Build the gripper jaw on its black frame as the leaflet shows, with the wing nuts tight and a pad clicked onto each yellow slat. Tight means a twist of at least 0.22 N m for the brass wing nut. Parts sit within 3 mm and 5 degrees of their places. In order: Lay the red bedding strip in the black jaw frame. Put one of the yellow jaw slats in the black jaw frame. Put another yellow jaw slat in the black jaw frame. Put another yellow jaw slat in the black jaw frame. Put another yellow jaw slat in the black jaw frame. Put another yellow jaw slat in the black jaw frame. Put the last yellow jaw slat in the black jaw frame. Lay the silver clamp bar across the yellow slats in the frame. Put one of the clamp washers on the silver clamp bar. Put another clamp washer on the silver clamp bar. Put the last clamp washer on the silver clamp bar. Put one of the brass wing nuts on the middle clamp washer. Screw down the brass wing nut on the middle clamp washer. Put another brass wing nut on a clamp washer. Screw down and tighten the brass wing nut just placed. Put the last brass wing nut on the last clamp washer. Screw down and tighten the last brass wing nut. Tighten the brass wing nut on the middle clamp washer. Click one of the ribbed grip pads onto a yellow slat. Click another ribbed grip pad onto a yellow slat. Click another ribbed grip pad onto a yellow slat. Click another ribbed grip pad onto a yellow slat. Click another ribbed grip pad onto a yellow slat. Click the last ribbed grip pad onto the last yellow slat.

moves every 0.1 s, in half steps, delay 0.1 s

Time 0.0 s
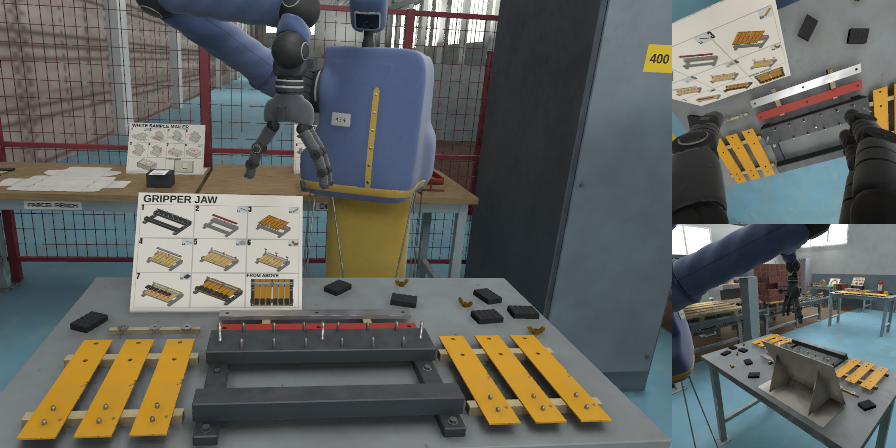C517 R478559535500600499596500472152t500408677i515590678m485590678e392461600

R503498503
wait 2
Re499500496
R503498500e497496494
Re496496493
Re496496493
Re496494493
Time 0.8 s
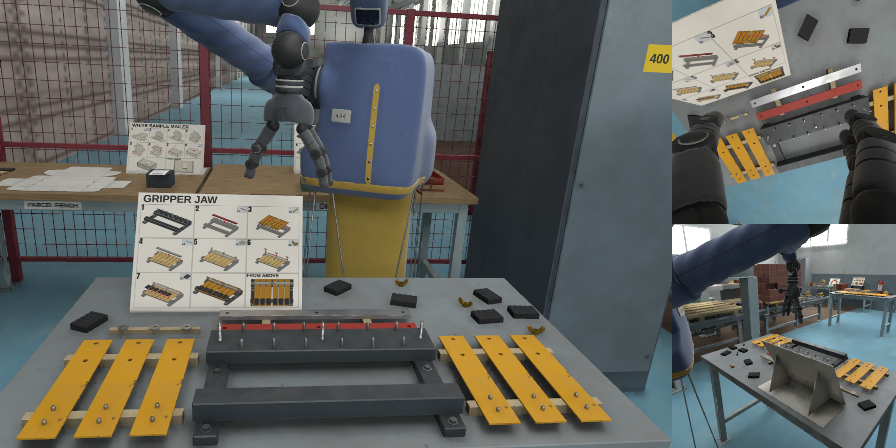C517 R478559535500600499596500472152t500408677i515590678m485590678e392460599

R503500503e494492491
Re494490491
R503498503e494488491
Re494490489
Re494488489
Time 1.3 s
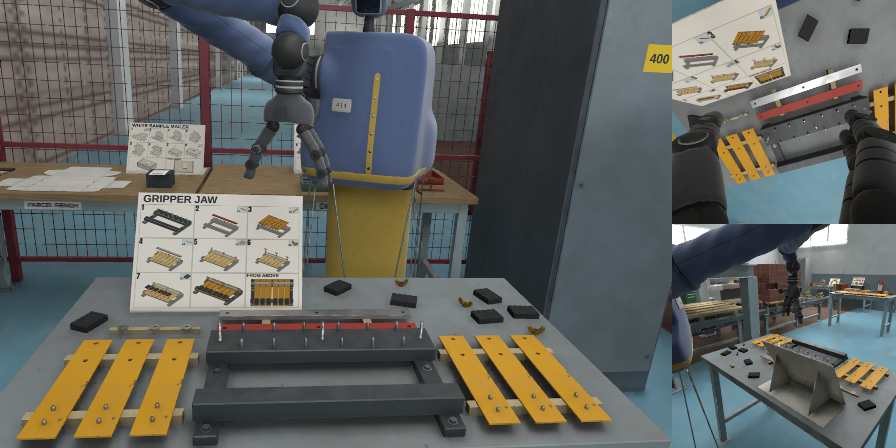C517 R478560535500600500596500472152t500408677i515590678m485590678e391456597

Re494486489
Re496486490
Re496488490
Re496488490
Re496486490
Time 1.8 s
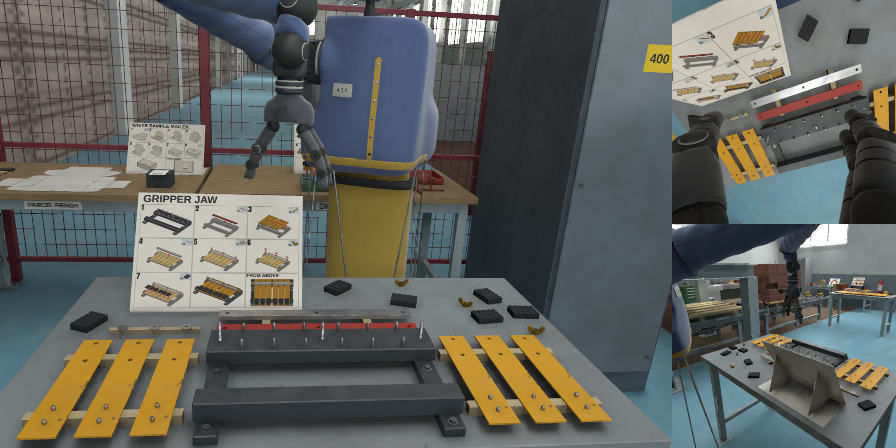C517 R478560535500600500596500472152t500408677i515590678m485590678e391452595

Re496486490
Re496488490
Re496486490
Re497486491
R504496501e497488491
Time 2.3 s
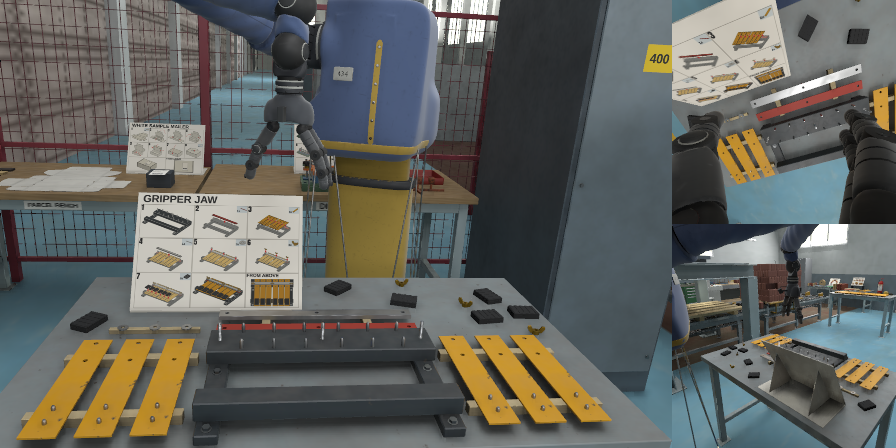C517 R478560535500600500596500472152t500408677i515590678m485590678e390447592

Re497490494
Re497492494
R503496503e496494496
Re497494497
Re497498497
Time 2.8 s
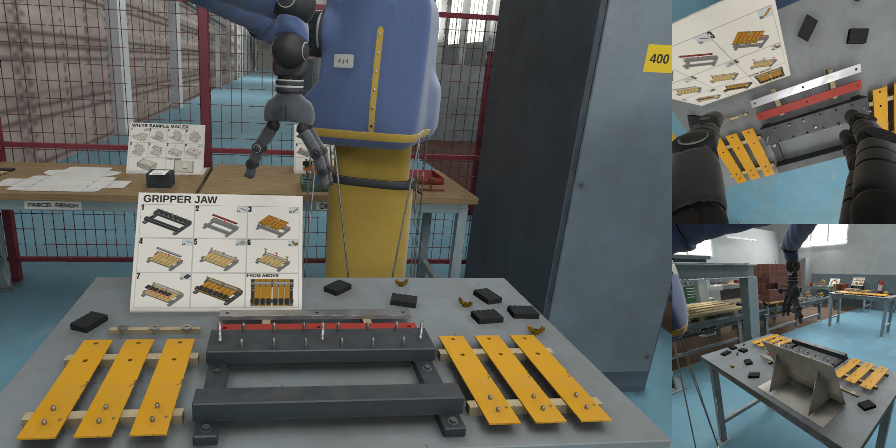C517 R478559535500600500596500472152t500408677i515590678m485590678e391443590

hold
Re499498499
hold
hold
hold
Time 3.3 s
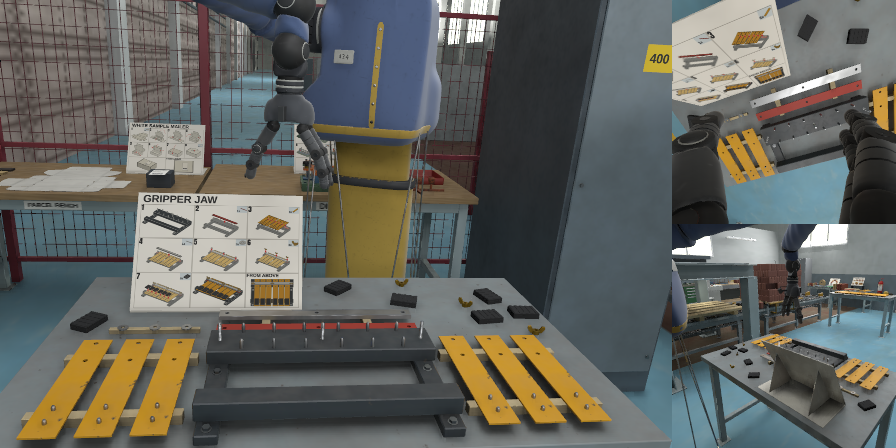C517 R478560535500600500596500472152t500408677i515590678m485590678e391442589

hold
B500500501
B502501508
B504504522
B507507537
B509509550
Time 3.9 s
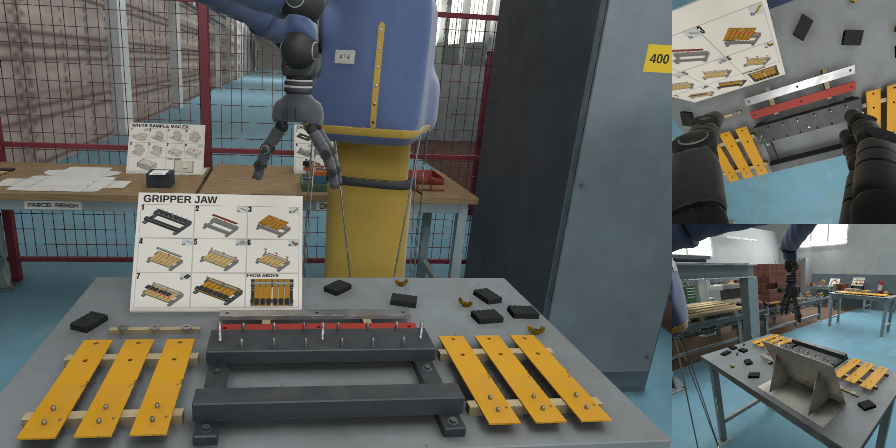C517 R486559532500600499597499477152t500408677i515590678m485590678e395442584

B511511561
B512512568
B513513571
B513513571
B512512565
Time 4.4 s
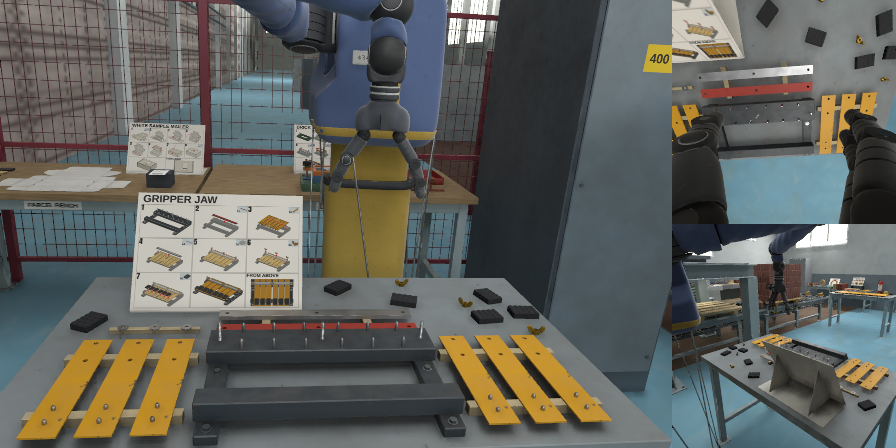C517 R532560518500600500600500500152t500408677i515590678m485590678e429442549

B510510556
B508508544
B506506531
B503503514
hold
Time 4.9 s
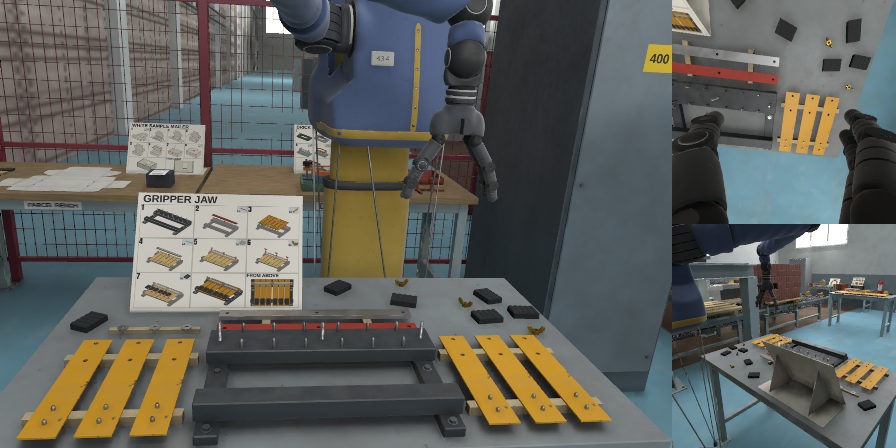C517 R566559515500600500599500517152t500408677i515590678m485590678e462441527

hold
hold
hold
hold
R489494503500492500500t500507500i500493500m500493500e489478508
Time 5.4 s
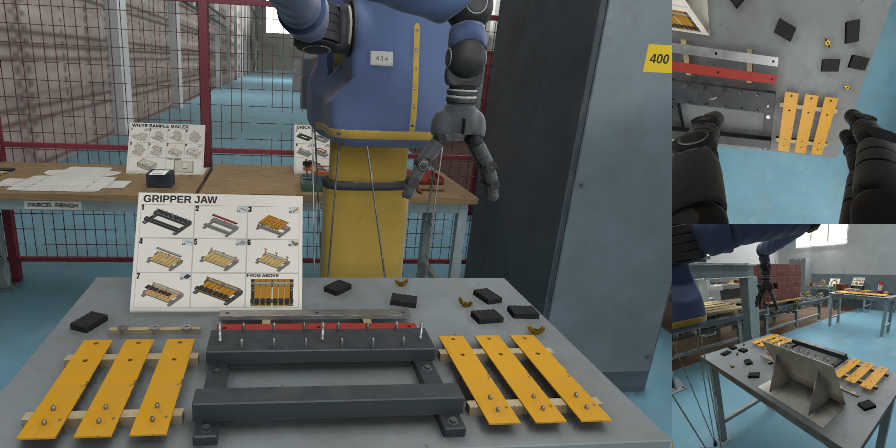C517 R566559515500600500599500517152t500408677i515590678m485590678e464442526

R469492503500482500500t500512500i500488500m500488500e476458515
R456502504500478500500t500511500i500489500m500489500e466472514
R455518505500478500500t500509499i500490499m500490499
R459528504500478500500t500507500i500489500m500489500
R462530501500478500500t500506500i500489500m500489500
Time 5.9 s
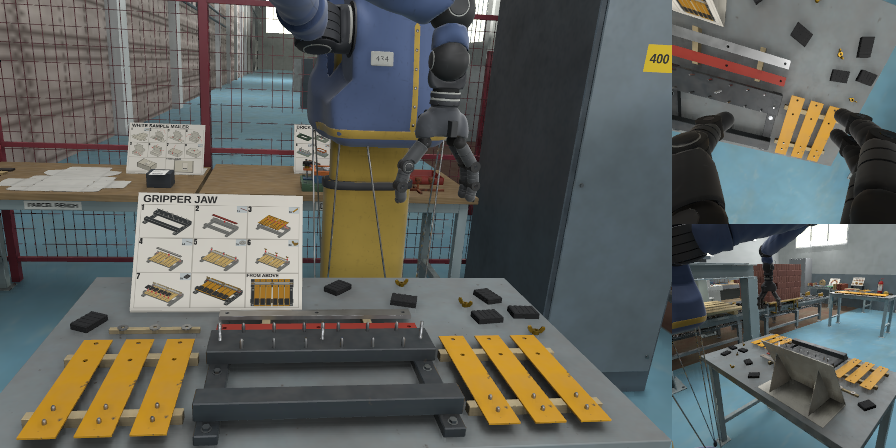C517 R556562516500600500594500533130t500423677i515575678m485575678e458436529

R465530501500478500500t500506500i500488500m500488500
R465530504500478500500t500507500i500489500m500489500
R463532505499478501500t500507500i500489500m500489500
R462532504499478501500t500508500i500488500m500488500
R465532504500476500500t500509500i500488500m500488500e463532503
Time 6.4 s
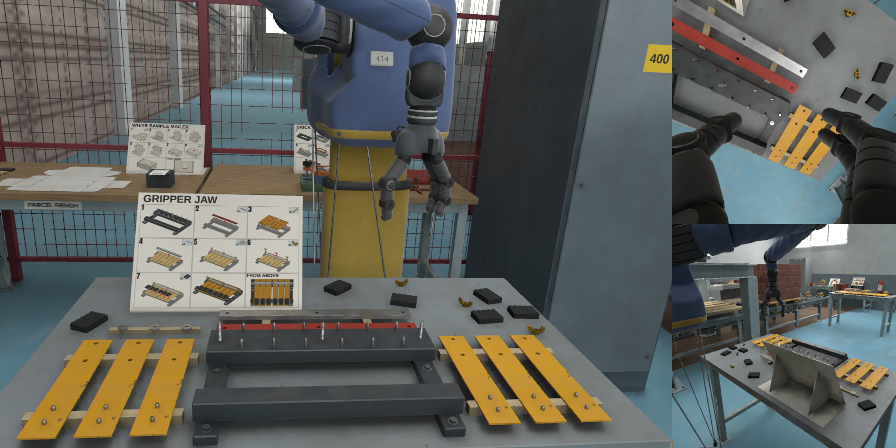C517 R546571516500600499585500552102t500433677i515558678m485558678e449441530

R465534504500478500500t500509500i500488500m500488500
R463536503500478500500t500509500i500488500m500488500
R466534503500478500500t500509500i500488500m500488500
R467532504500478500500t500509500i500488500m500488500
R466534505499478501500t500511500i500494500m500494500
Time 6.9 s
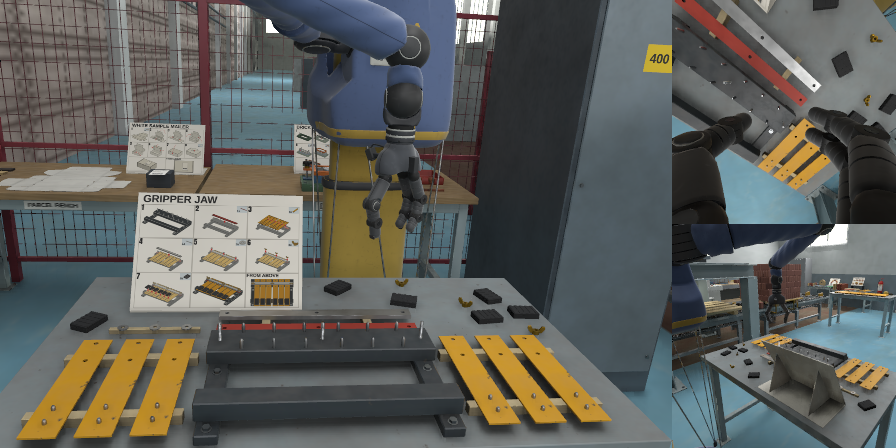C517 R536581516500600500572500569070t500447677i515539678m485539678e441447531

R465536504497478500500t500511500i500494500m500494500
R466536503499478499500t500512500i500496500m500496500
R466536503500478500500t500512500e476516507
R467534504500478500500t500504499i500496499m500496499
R469536503500478500500t500512496i500490497m500490497
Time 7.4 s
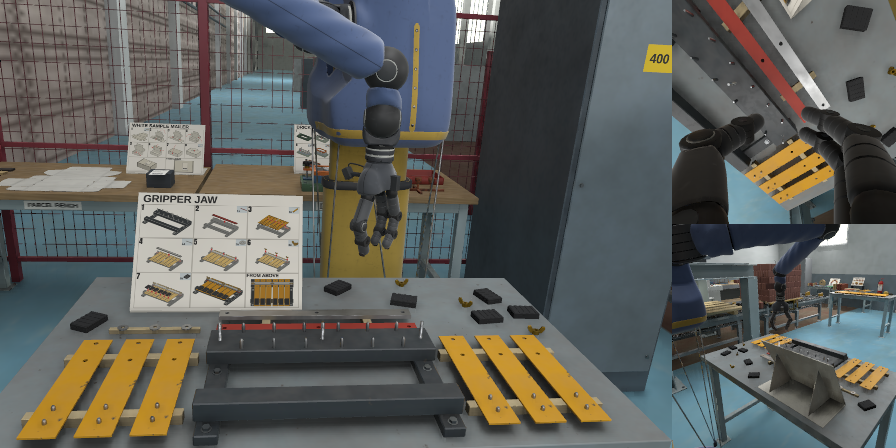C517 R526591516500600500556500583045t500464677i515532678m485532678e434452532

R467536504499478501500t500503499i500498499m500498499
R467536504499478501500t500509498i500495499m500495499
R469536503500478500500t500498502i500505502m500505502e467536510
R469536503499478499500e462542512
R469538503499478499500e460550514
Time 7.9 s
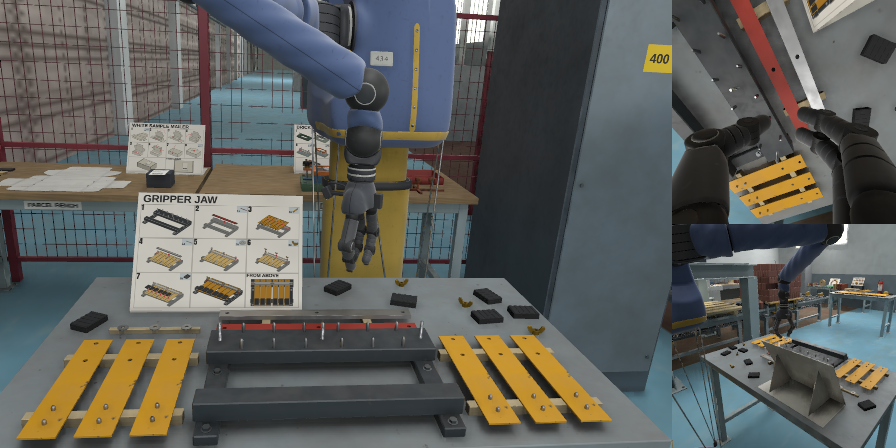C517 R517602516500600500538500593035t500470676i515528677m485528677e428458534

R469538503500478500500i500502500m500502500e463556514
R470540504500478500500e470546513
R472540503497478500500e473532513
R472538503497478500500e482526510
R472538505500478500500
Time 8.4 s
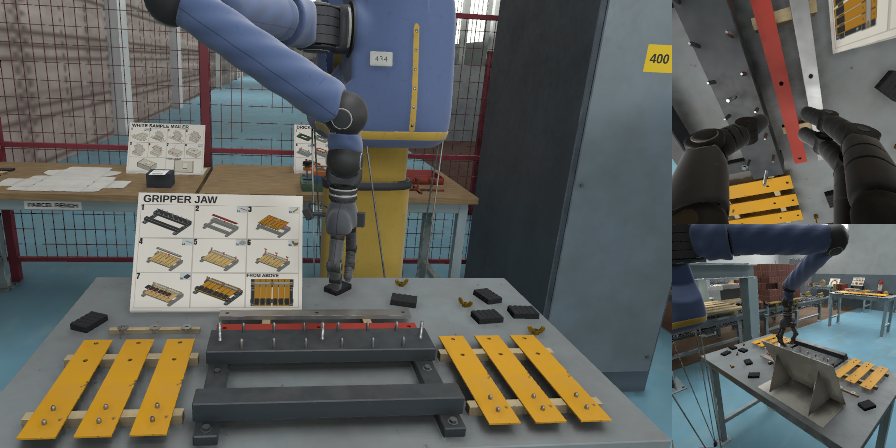C517 R508613516500600499518501598040t500468677i515531678m485531678e420469537

R473538504500478500500e473536513
R475542503500478500500
R475544503500478500500e476548515
R482542501497478500500e487540510
R486538503497482500500
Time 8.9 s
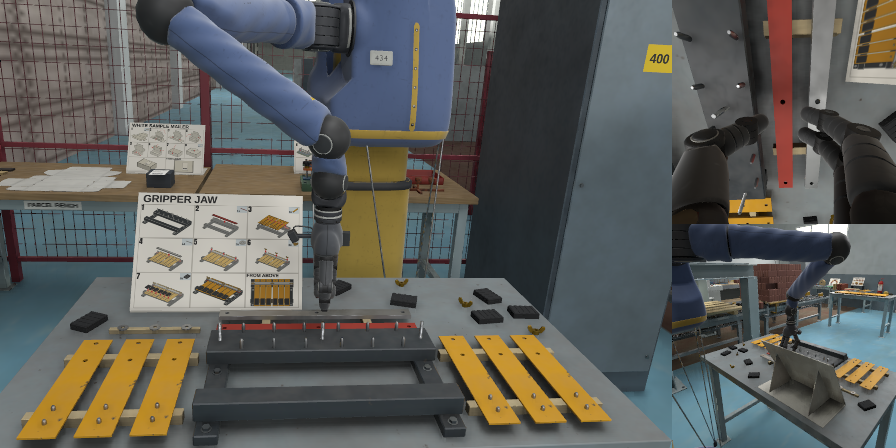C517 R501625517500600500497500600040t500468677i515531678m485531678e415478540

R496522504500490500500
R500506503500496500500
hold
R500496503
hold
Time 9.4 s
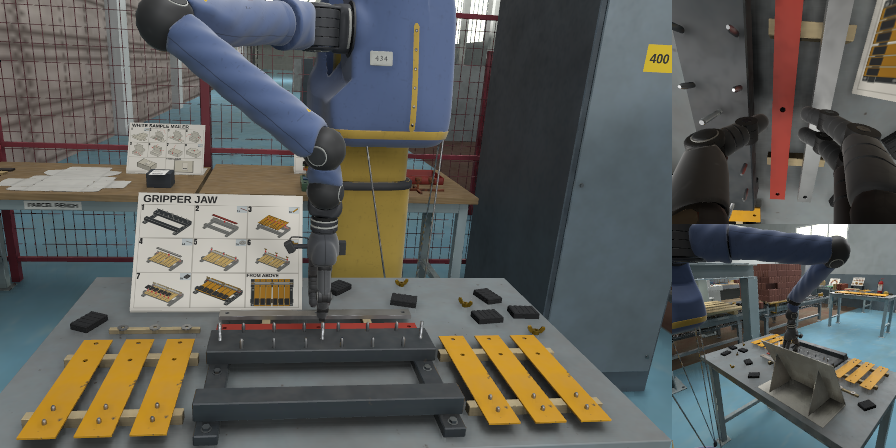C517 R500630517500600500489500599040t500468677i515531678m485531678e414481541

hold
R503496503
R506494503
hold
hold
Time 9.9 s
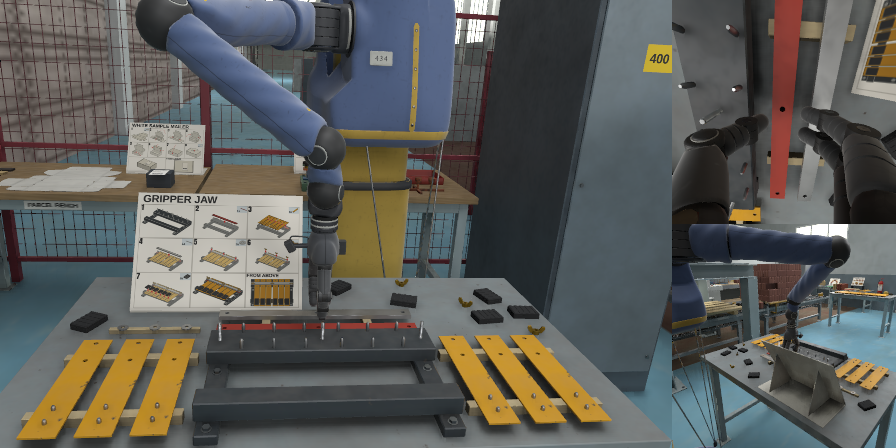C517 R500629517500600499489501599040t500468677i515531678m485531678e414481541

hold
R499514501
R499530501
R497536503
R499532504
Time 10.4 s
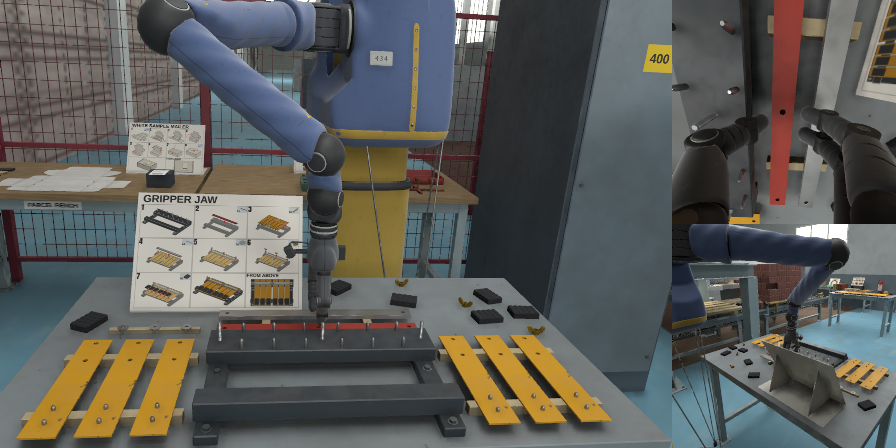C517 R500634517500600500490500599040t500468677i515531678m485531678e415483540

R500524506
R501518507t500496500i500504500m500504500
R501512510t500495500i500505500m500505500
R501506510
R501502510i500504500m500504500
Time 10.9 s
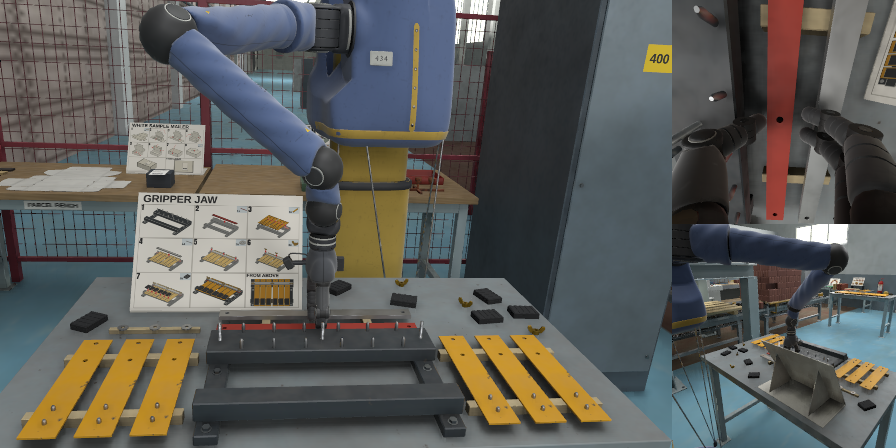C517 R499640518500600500490500599046t500464677i515532678m485532678e416488540

R500502511t500499500i500505501m500505501
R500502514i500507501m500506501
R498502516i500508502m500508502
Ri500509502
Ri500500501m500500501
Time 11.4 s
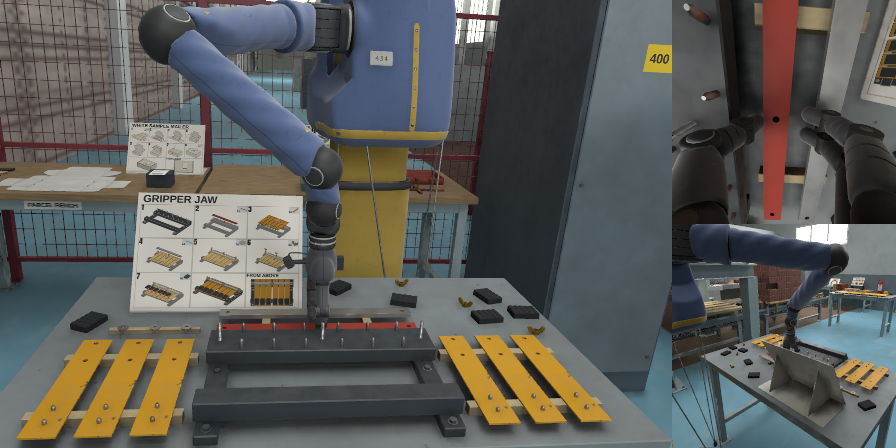C517 R499640519500600500489500599048t500463677i515533677m485533678e415488541

R500506503t500504499i500499500m500499500
R501508501t500506499i500497500m500497500e506504497
R501508499
R503506497t500505499i500498500m500497500
R503504497t500504500i500498500m500497500
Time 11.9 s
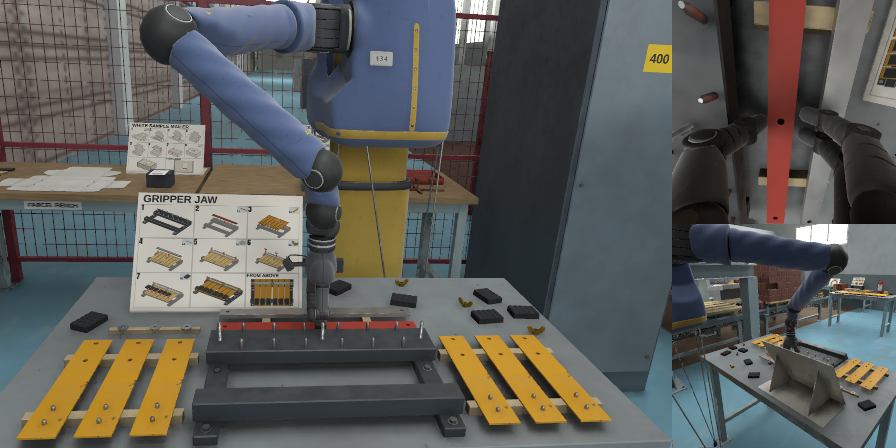C517 R499641519500600500490500599040t500468676i515529677m485530677e416488540

R501504499t500505500i500497500m500497500
R501502501t500499501i500502501m500502501
R501500504t500497501i500504501
Rt500500501i500501500m500500501
Rt500506499i500497500m500496499
Rt500511497i500494499m500493498
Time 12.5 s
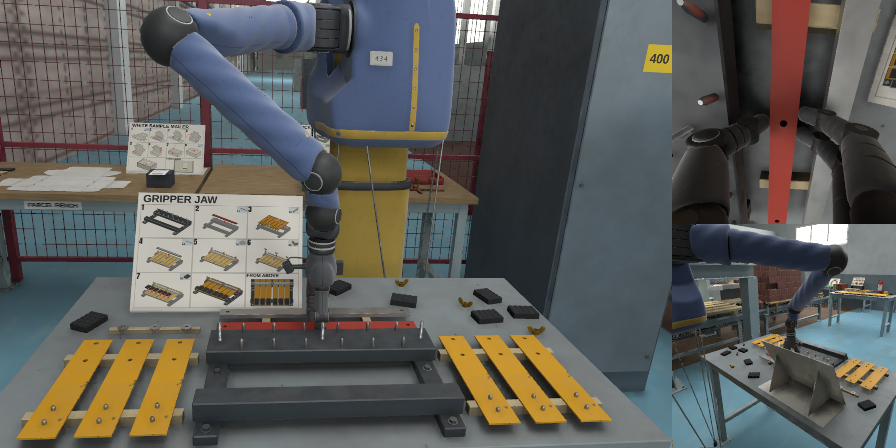C517 R499642518500600500489500599035t500470677i515527677m485527678e417489540

Rt500511496i500493498m500492497
Rt500511497i500492498m500491498
hold
Ri500492498
hold
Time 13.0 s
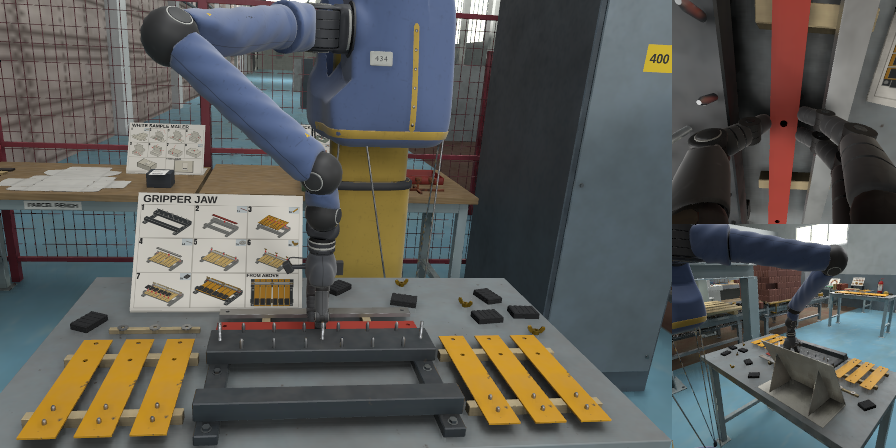C517 R499642518500600500489500599031t500472676i515526677m485526678e417489540

hold
R503478503
R503456503
R503442500
R501438499
R501432487e491460503
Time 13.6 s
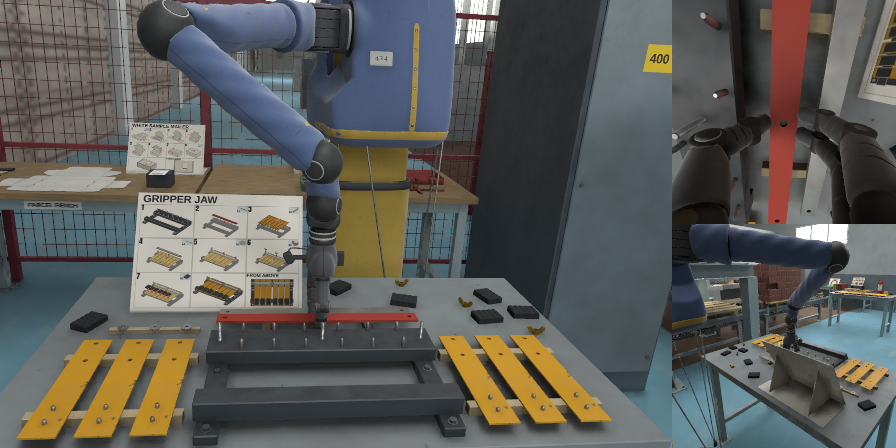C517 R499635518500600499489501599031t500472676i515526677m485526678e414485541

R506428469e503456497
R510436448501500501500e511460492
R512452432
R509472421
R509486421503500500500
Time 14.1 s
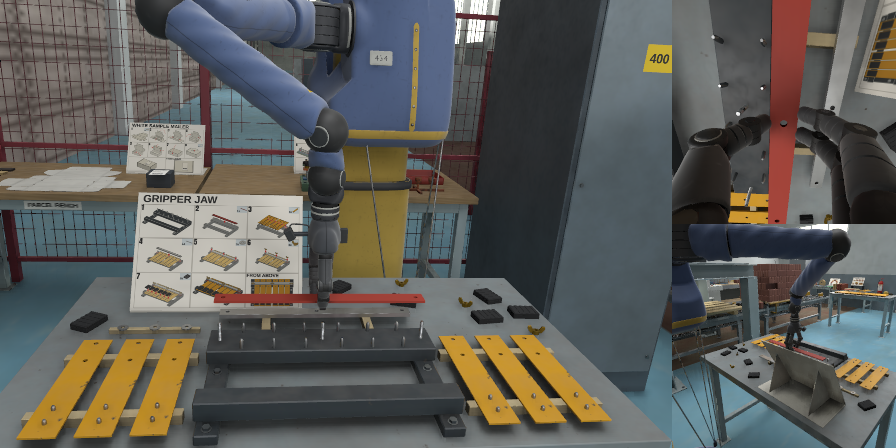C517 R500619508500600500489500599031t500472676i515526677m485526678e415475540

R509506438
R507518459
R503514480499500501500
Re511502492
R503496503
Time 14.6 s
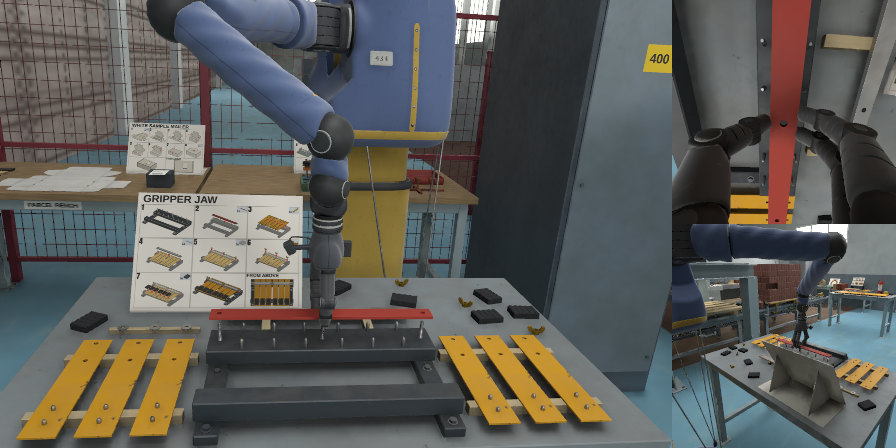C517 R502621493500600502489498599031t500472676i515526677m485526678e422477536

hold
hold
hold
hold
R500498503
hold
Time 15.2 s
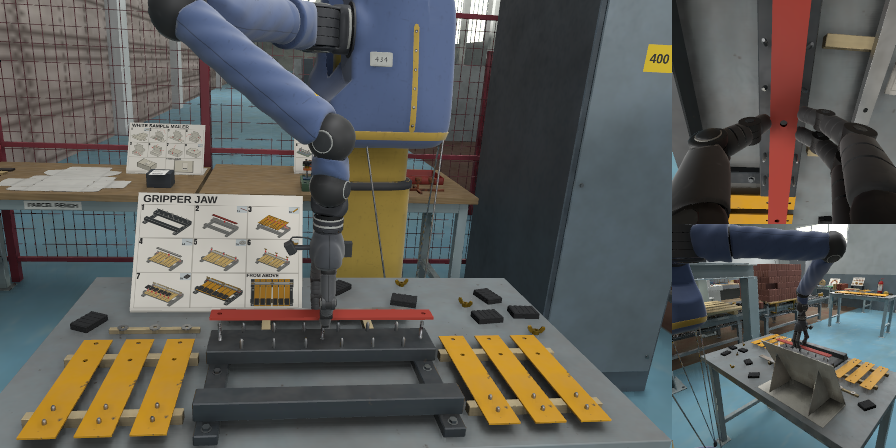C517 R502621493500600501489499599031t500472676i515526677m485526678e423476536

hold
hold
R503498503
R504502501501500499500
R503506503
R500510503497500500500
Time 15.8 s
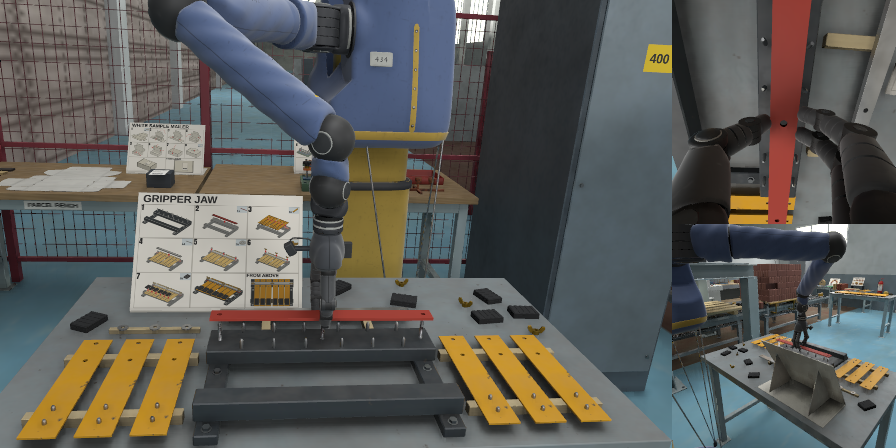C517 R502622493500600502489498599031t500472676i515526677m485526678e423476536

R500510503
R501508504497500500500
R503506503
R501506501
R501508501
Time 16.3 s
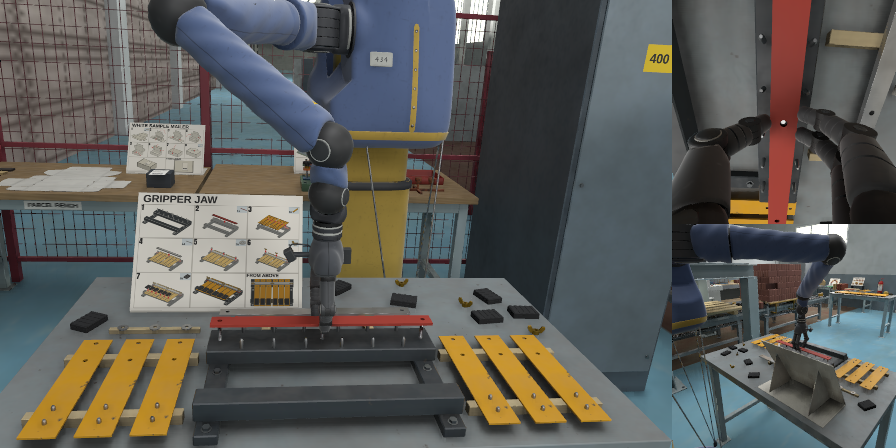C517 R502625493500600500489500599031t500472676i515526677m485526678e423479536

R503514503
R503518503
R501520504
R500518503
R501516501
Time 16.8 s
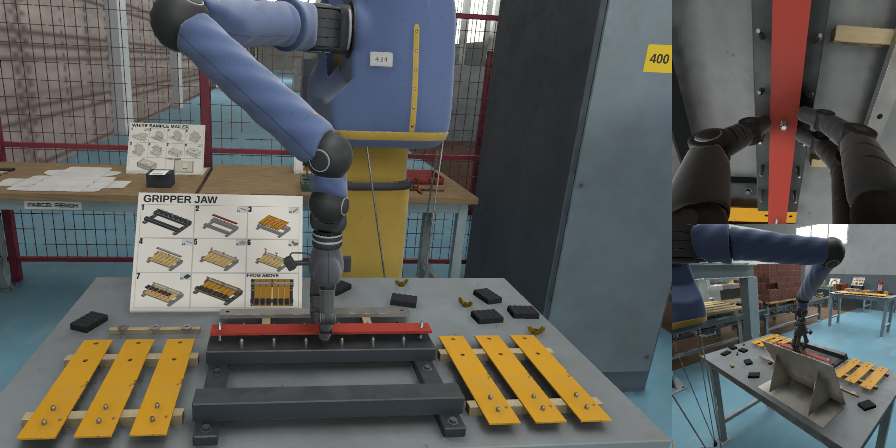C517 R502630493500600500489500599031t500472676i515526677m485526678e424482535

R501510501
hold
R501502504
hold
Rt500507498i500493498m500494498
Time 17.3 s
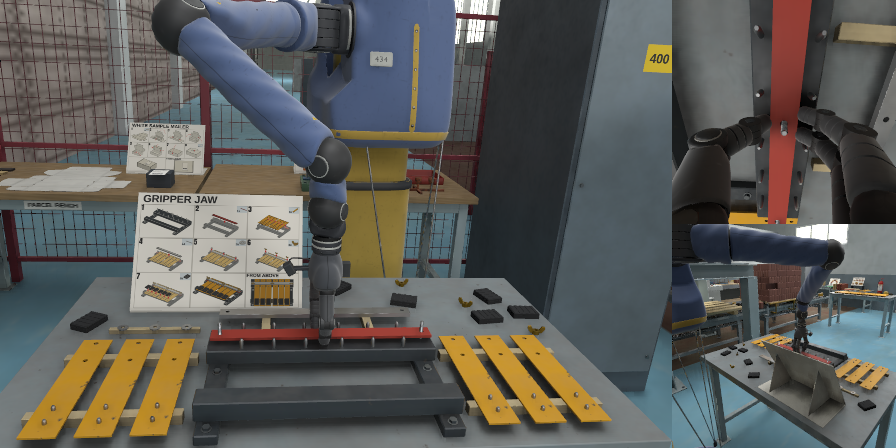C517 R502632493501600500490501599031t500473676i515526677m485526678e424483535

Rt500502499i500498499m500498499
Rt500499500i500501500m500501500
Rt500498500i500502500m500502500
Rt500496500i500503500m500503500
Ri500503500m500503500
R501502504
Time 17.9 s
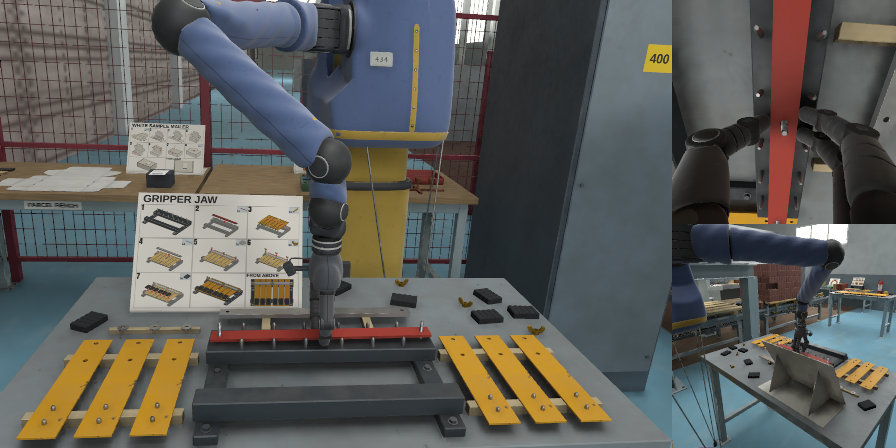C517 R502632492500600500489500599035t500471675i515528677m485528677e424483535

Rt500497501i500503501m500503501
Rm500503501
Rt500497501i500503501
Rt500497501i500503501m500503501
Rt500497501m500503501
Ri500503501m500504501
Rt500497501i500504500
hold
R501500504t500496501
R501482504
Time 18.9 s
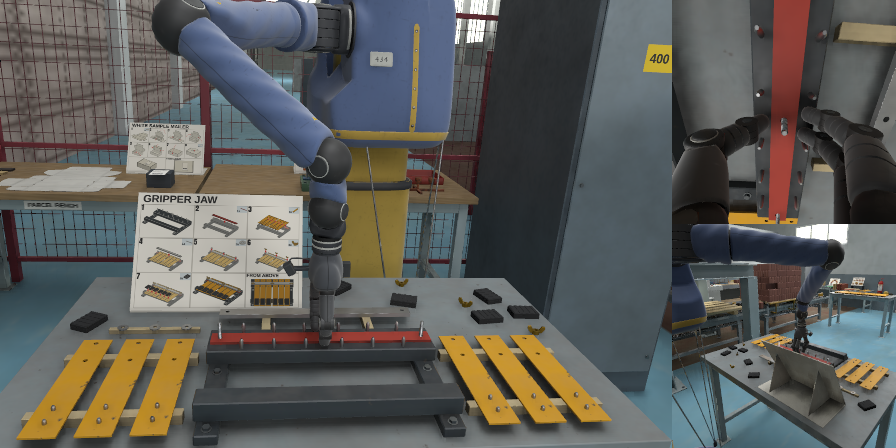C517 R502632492500600500489500599040t500469676i515532677m485530678e424483535

R500462503500502500500t500492501i500503500m500508501e496478501
R493446499500510500500t500489500i500508500m500511500
R482444493500520500500t500492500i500508501m500509500
R462458487500528500500
R448470478501534501500
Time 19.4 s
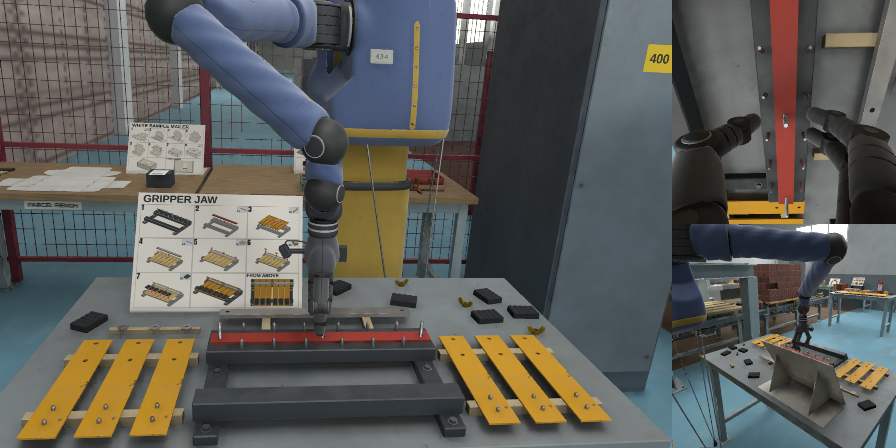C517 R499622491501600499500501600061t500457677i515540678m485542678e420478537

R439484473501536501500
R441490471500536500500
R439492473499536501500e473502515
R438496474499536501500e476500515
R438498474499536501500e476508515
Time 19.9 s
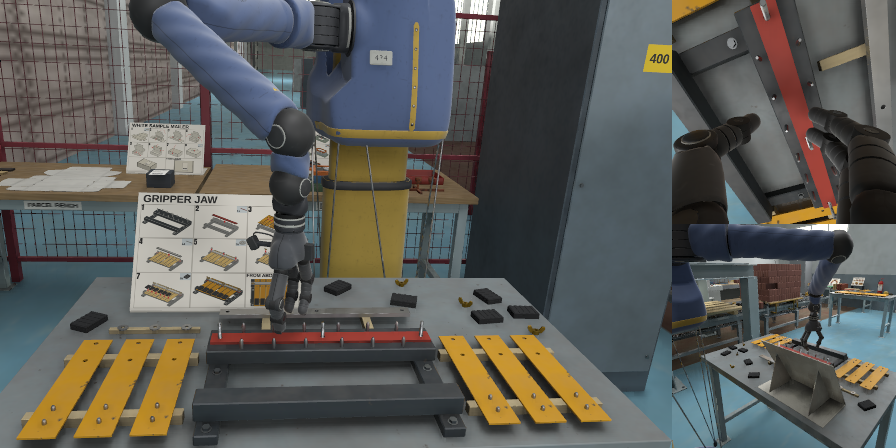C517 R482619484500600500533500595062t500457677i515541678m485542678e411477543

R438498474500538500500
R438504474500538500500
R439504473499536501500
R439506473500536503500
R439506473499536501500
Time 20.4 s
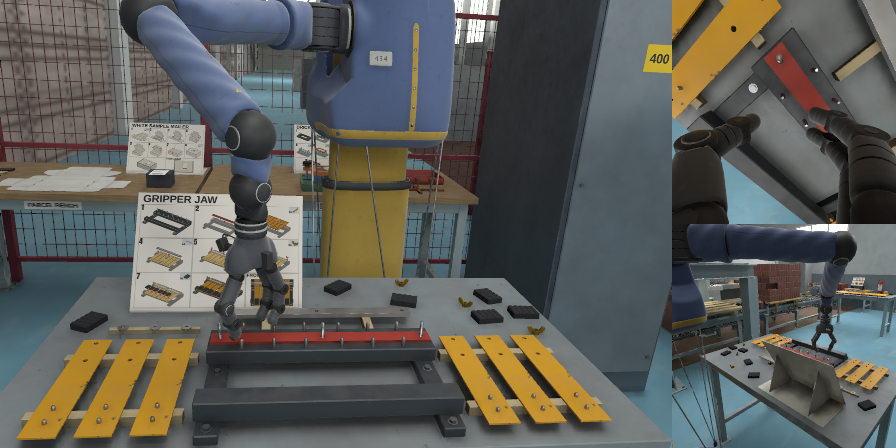C517 R465621476500600500563500578062t500457677i515541678m485542678e404479548

R441508474499536501500
R439510476500536500500e493516507
R439512476500536500500e497518503
R441514474499536501500e500522500
R442516476499538501500e500522503
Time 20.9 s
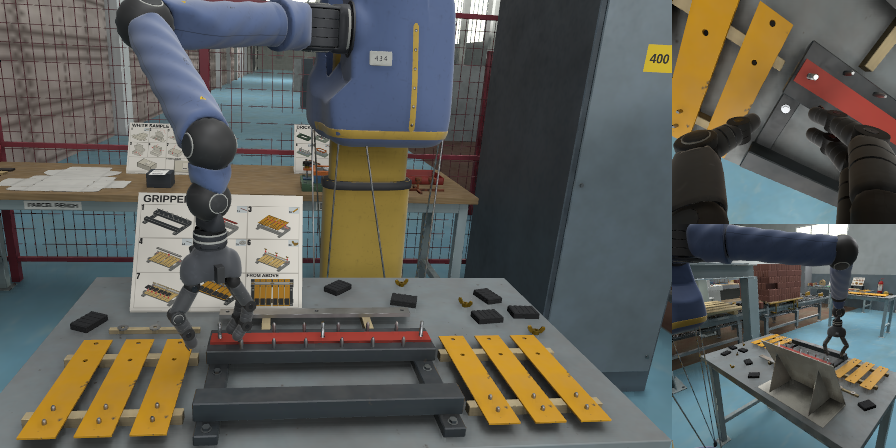C517 R448624469500600500585500552062t500457677i515541678m485542678e401483550

R442518476499538501500
R442522476499536501500
R446528477499536501500
R459534484499532501500
R473536490499528501500
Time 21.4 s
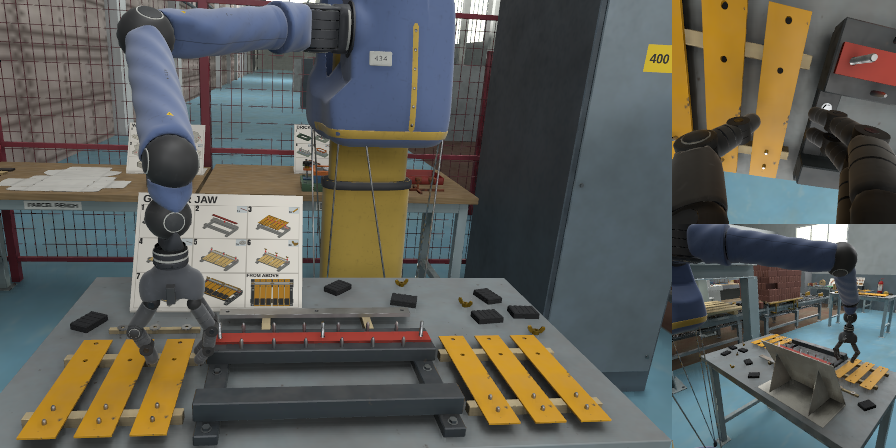C517 R433631462500600500598500520062t500457677i515541678m485542678e401489551

R487522496499516501500
hold
hold
hold
R500496503
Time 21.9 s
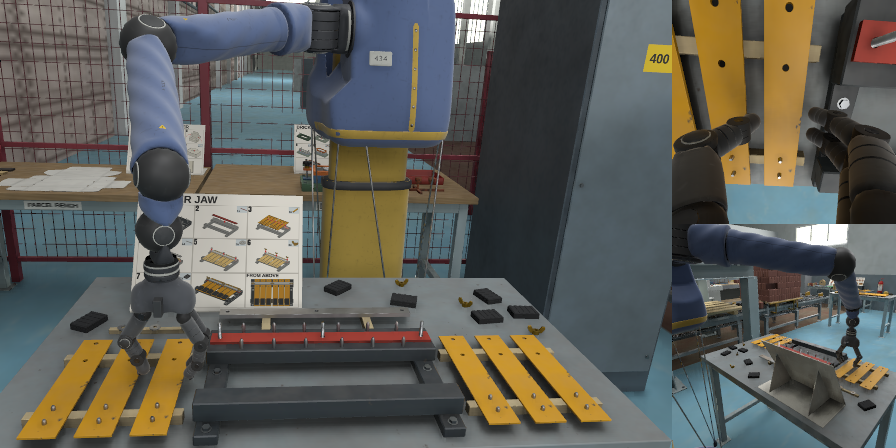C517 R430636460499600500599501510062t500457677i515541678m485542678e402493551

hold
R501496501
hold
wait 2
R501506501
R501516501
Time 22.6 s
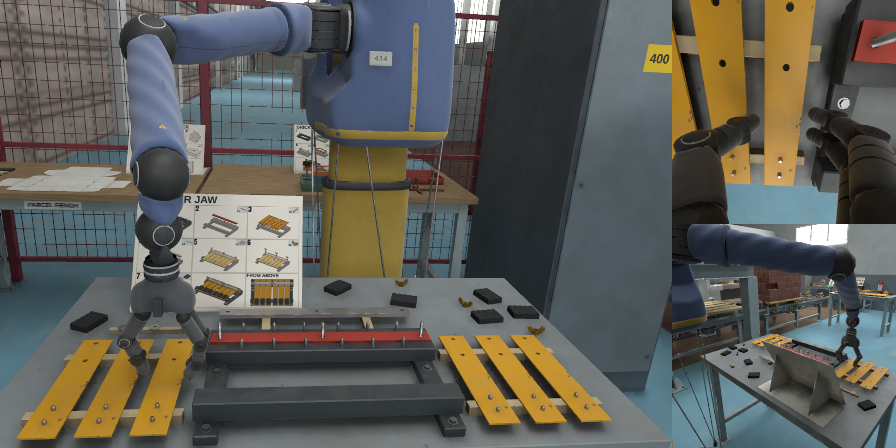C517 R430636460499600500599501511062t500457677i515541678m485542678e402493551

R501526501
R501528501t500504500i500495500m500495500
R501518501t500505500
R501504504t500505500i500495500m500494500
R501496504t500500499i500494500m500494500
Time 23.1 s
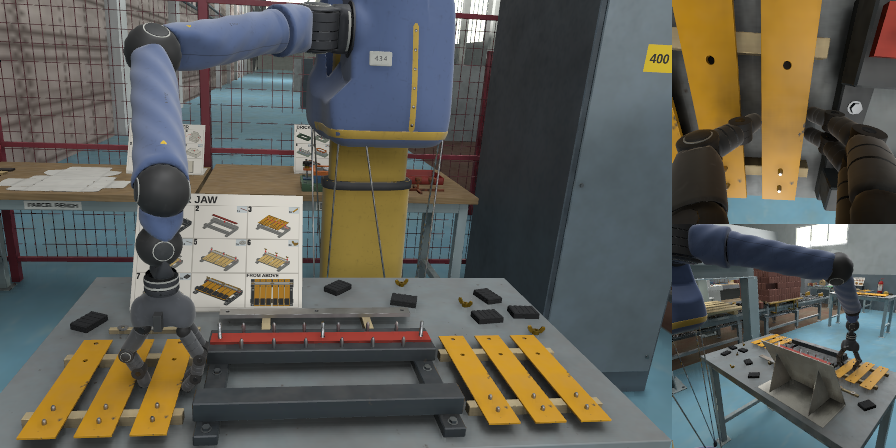C517 R430642460499600500599501511056t500460677i515538678m485539679e404497549

Ri500499500m500499500
Rt500509498i500494498m500495498
Rt500517496i500490497m500490497
Rt500523495i500485496m500485496
Rt500521495
Ri500485497m500485497
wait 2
R504494504
hold
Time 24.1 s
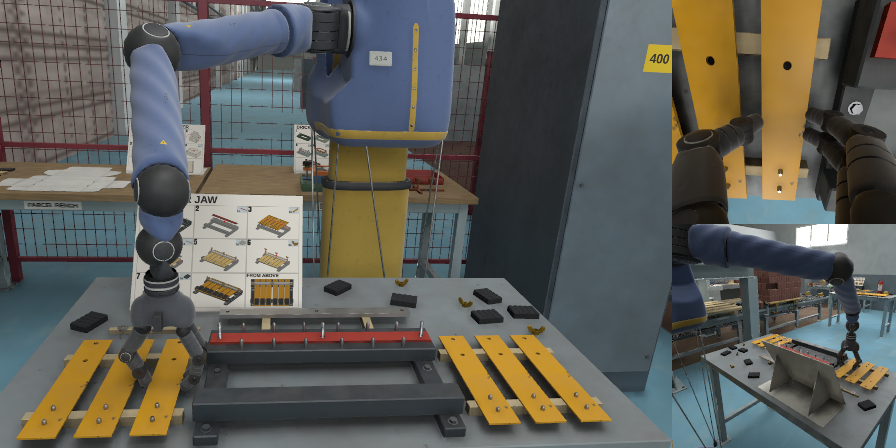C517 R430642460499600500599501511052t500462676i515536678m485536678e404497550

hold
hold
R503482503e509496492
R503468503e503488494
R501460501e500484497
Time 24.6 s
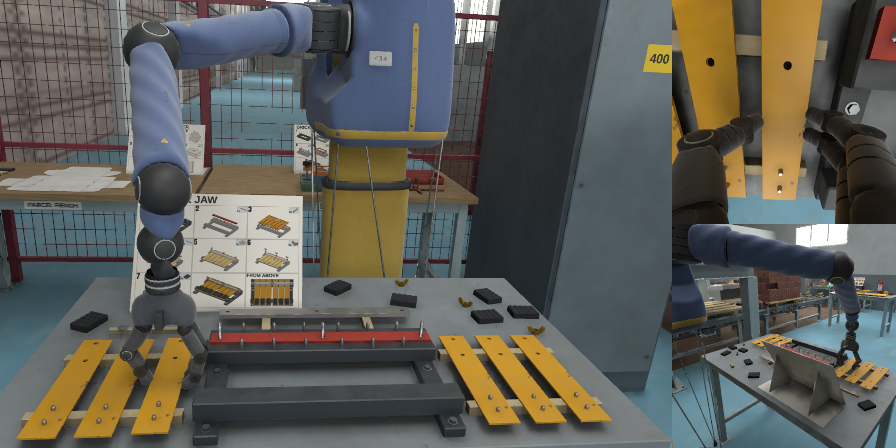C517 R430641460499600500599501511052t500462676i515537678m485537678e404496550

R503452503
R513438501
R523428503
R547424505500500503500
R569430508
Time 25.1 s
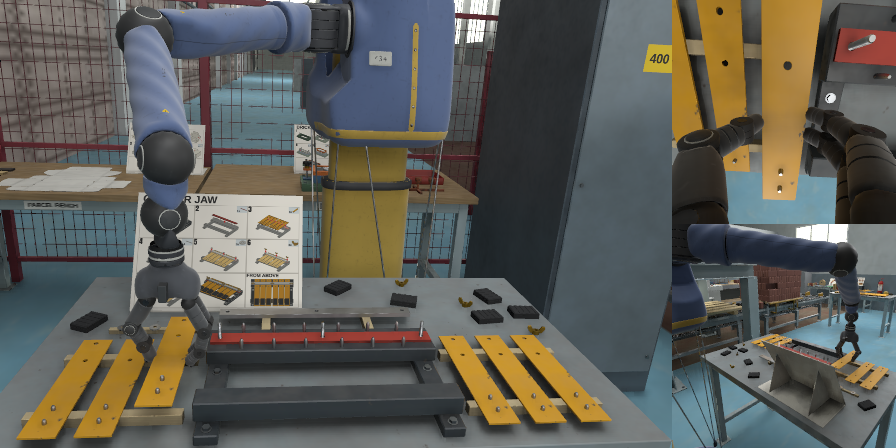C517 R433627460499600499599501510052t500462676i515537678m485537678e400489551

R592444508e528480478
R600466511501500501500e541490468
R599494509
R588516509
R561530507500500500500
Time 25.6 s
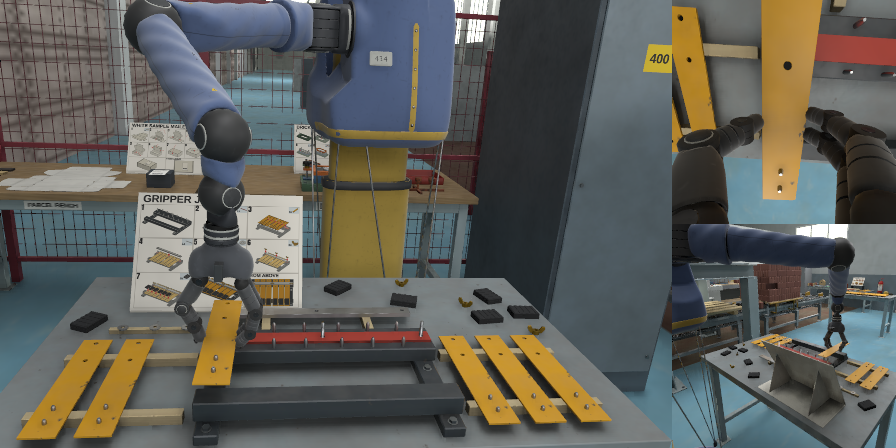C517 R457620462497600499599503510052t500462676i515537678m485537678e406484546

R532534507
R511520506i500483496m500484496
R504502504500500500500
hold
hold
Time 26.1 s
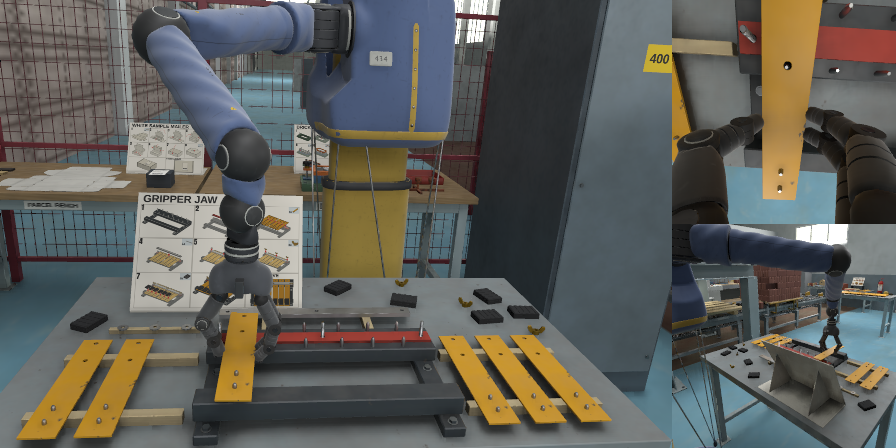C517 R463626463497600499599503510052t500462676i515537678m485537678e412489543

R501494501
R499496501501500499500
R499500501501500496500
R500504503
R500508503500500497500
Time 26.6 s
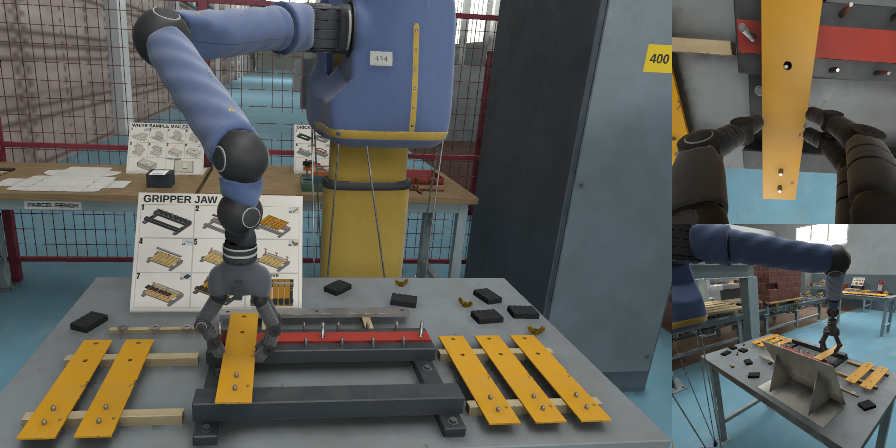C517 R463627462499600500599501511052t500462676i515537678m485537678e412490543

R503508503
R503508503
R503508503
R501506504
R501506504
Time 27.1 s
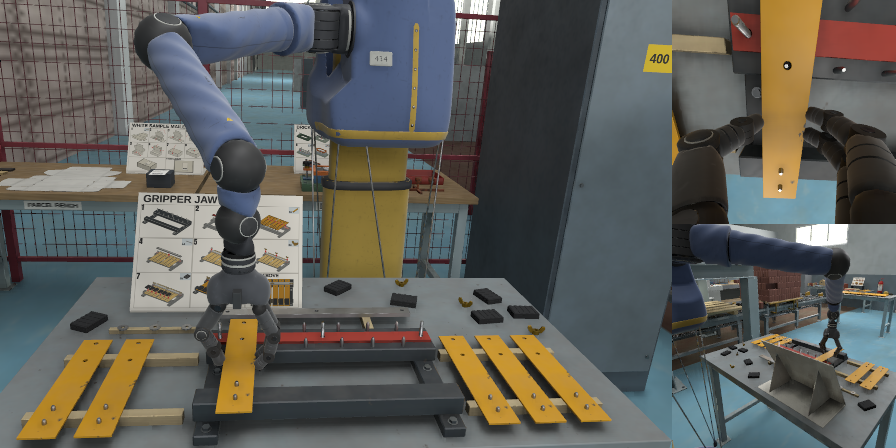C517 R463631463500600501599500511052t500462676i515537678m485537678e412492543

hold
hold
hold
R503498503t500515497i500488497m500488497
Rt500505499i500496499m500496499
Rt500499500i500501500m500501500
